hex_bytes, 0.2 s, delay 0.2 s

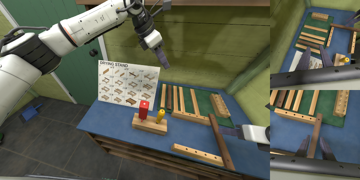R 424 428 155, 8 91 41, 98 -1 -19, 37. L 142 215 393, 59 81 9, 16 0 -99, 32. Base. Head 5 45. Camera 1358, 0 71 71, 100 0 0

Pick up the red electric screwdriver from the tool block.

8C67BD5E88E776C5A37BD800800800800800800BF9800800800800800
